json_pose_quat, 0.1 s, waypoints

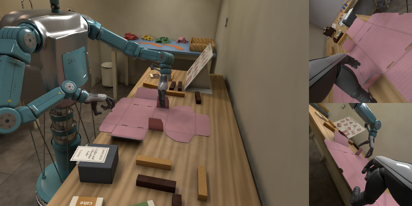R 311 -56 34, 33 18 -93, 81 45 38, 28, tips 16 17 107, 16 77 107, 6 43 74. L 572 121 66, 13 18 -98, -5 98 17, 96, tips 15 12 123, 21 -106 124, 4 -107 125. Base. Camera 728 -913 576, -17 87 -46, 97 22 5
{"right": {"position": [0.311, -0.056, 0.034], "rotation": [0.097, 0.497, 0.846, 0.165], "gripper": 0.028, "thumb": [0.016, 0.017, 0.107], "index": [0.016, 0.077, 0.107], "middle": [0.006, 0.043, 0.074]}, "left": {"position": [0.572, 0.121, 0.066], "rotation": [0.069, -0.020, 0.994, 0.088], "gripper": 0.096, "thumb": [0.015, 0.012, 0.123], "index": [0.021, -0.106, 0.124], "middle": [0.004, -0.107, 0.125]}, "base": [0.000, 0.000, 0.000]}

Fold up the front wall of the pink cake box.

{"right": {"position": [0.311, -0.056, 0.035], "rotation": [0.099, 0.495, 0.847, 0.166], "index": [0.016, 0.076, 0.107], "middle": [0.006, 0.043, 0.075]}, "left": {"position": [0.564, 0.116, 0.090], "rotation": [0.060, -0.020, 0.994, 0.088], "thumb": [0.015, 0.013, 0.123], "index": [0.021, -0.106, 0.125]}, "base": [-0.001, 0.000, 0.000]}
